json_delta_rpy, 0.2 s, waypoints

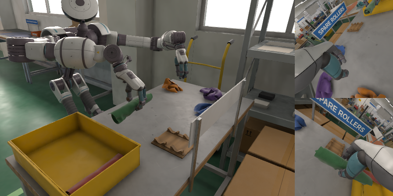R 911 -288 1012, -1 0 -100, 100 -3 -1, 35, tips 21 25 154, 31 80 155, 6 81 155. L 846 228 1010, -1 0 -100, -82 57 1, 30, tips 21 -33 153, 29 -83 155, 6 -83 155. Base. Camera 1516 -961 1465, -56 71 -42, 78 62 1

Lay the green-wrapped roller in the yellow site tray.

{"right": {"position": {"x": 1.6, "y": -65.1, "z": 6.0}, "rotation": {"roll": -0.1, "pitch": -0.2, "yaw": -0.1}, "grip": 0.17, "thumb": {"thumb_x": 2.7, "thumb_y": 33.8, "thumb_z": -9.0}, "index": {"index_x": -1.2, "index_y": -21.0, "index_z": -7.3}, "middle": {"middle_x": 0.2, "middle_y": -11.6, "middle_z": -4.4}}, "left": {"position": {"x": 0.8, "y": -0.7, "z": 3.5}, "rotation": {"roll": 0.0, "pitch": -0.2, "yaw": 0.3}, "grip": 0.26, "thumb": {"thumb_x": 0.0, "thumb_y": -0.2, "thumb_z": 0.0}, "index": {"index_x": 0.0, "index_y": -0.1, "index_z": 0.0}, "middle": {"middle_x": 0.0, "middle_y": 0.1, "middle_z": 0.2}}, "base": {"forward": -0.1, "left": -0.1, "turn_left": 0.0}}
